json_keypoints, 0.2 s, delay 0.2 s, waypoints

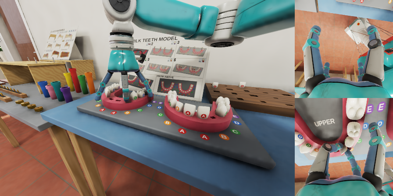R 435 -121 859, 0 1 -100, -96 28 0, 11, tips 0 -13 123, 76 0 122, 0 12 123, -80 0 120. L 391 91 1091, 0 0 -100, 0 -100 0, 126, tips 0 73 123, 73 0 123, 0 -73 123, -73 0 123. Base. Head -29 23. Camera 159 -44 971, 81 -44 -39, -48 -88 0
{"right": {"points": [434.3, -121.6, 978.5, 449.7, -124.9, 858.5, 420.0, -116.3, 858.5], "thumb": [0.0, -12.7, 123.0], "index": [75.7, 0.0, 121.8], "middle": [0.0, 11.6, 123.2], "ring": [-80.3, 0.0, 120.1]}, "left": {"points": [391.5, 90.6, 1210.6, 391.3, 17.6, 1090.6, 391.3, 163.7, 1090.6], "thumb": [0.0, 72.7, 123.1], "index": [72.8, 0.0, 123.1], "middle": [0.0, -72.8, 123.1], "ring": [-72.8, 0.0, 123.1]}, "base": [0.0, 0.0, 0.000], "head": [-0.498, 0.401]}

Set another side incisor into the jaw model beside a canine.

{"right": {"points": [434.6, -121.2, 1000.1, 461.1, -129.0, 880.1, 408.5, -113.2, 880.0], "thumb": [0.0, -24.4, 123.0], "index": [89.7, 0.0, 113.8], "middle": [0.0, 24.3, 123.2], "ring": [-90.4, 0.0, 113.0]}, "left": {"points": [391.4, 91.0, 1210.1, 391.4, 18.0, 1090.1, 391.4, 164.1, 1090.2]}, "base": [1.0, -0.1, 0.000], "head": [-0.496, 0.408]}
